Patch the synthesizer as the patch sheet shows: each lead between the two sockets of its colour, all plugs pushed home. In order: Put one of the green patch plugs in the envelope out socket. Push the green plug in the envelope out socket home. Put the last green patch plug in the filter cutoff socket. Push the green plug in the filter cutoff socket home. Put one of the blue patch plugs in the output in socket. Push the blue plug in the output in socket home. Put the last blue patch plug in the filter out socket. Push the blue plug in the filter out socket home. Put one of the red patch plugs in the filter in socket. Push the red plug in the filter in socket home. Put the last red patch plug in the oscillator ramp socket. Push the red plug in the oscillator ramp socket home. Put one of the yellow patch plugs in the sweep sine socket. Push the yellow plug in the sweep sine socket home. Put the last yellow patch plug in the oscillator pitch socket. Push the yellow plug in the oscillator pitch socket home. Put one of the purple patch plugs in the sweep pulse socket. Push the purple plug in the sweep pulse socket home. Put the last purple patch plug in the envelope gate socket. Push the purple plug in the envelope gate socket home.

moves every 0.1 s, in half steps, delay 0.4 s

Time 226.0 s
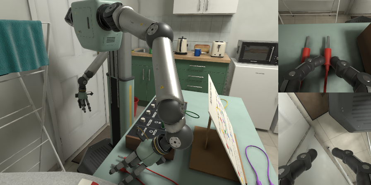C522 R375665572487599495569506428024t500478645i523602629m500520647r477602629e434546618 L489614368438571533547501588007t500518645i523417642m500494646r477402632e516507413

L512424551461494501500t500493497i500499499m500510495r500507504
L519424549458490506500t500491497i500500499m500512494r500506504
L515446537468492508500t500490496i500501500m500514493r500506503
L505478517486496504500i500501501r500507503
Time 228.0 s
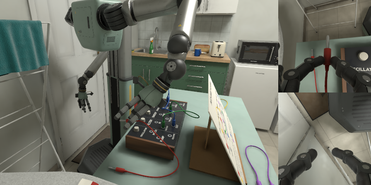C522 R375665573487599495569505428024t500478645i523602629m500520647r477602629e434546618 L491582384440580494539536584008t500518645i523418644m500493646r477418643e548474454

L494500500 B500500504
L491500501500502500500 B500500505
L487500500 B500500505
L485500499500502500500 B500500506
L482500498497504501500 B500500508
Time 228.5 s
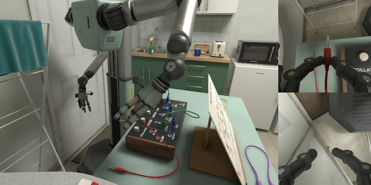C522 R375665573487599494570505428024t500478645i523602629m500520647r477602629e434546618 L491582384440580495540536584008t500518645i523418644m500493646r477418643e548474454

L482500498 B500500509
L480500497500504500500 B499500509
L478500497500504500500 B499500510
L476500496500504500500 B500500511
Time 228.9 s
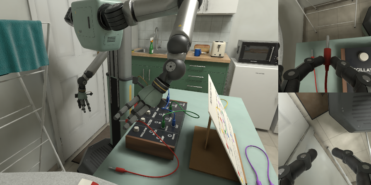C522 R374665572487599494571505429024t500478645i523602629m500520647r477602629e433546618 L491582384440580495540536585008t500518645i523418644m500493646r477418643e549475454

L472500495500506500500 B500500512
L470500494500506500500 B500500513
L470500494500506500500 B500500514
L468498493500506500500 B499500514
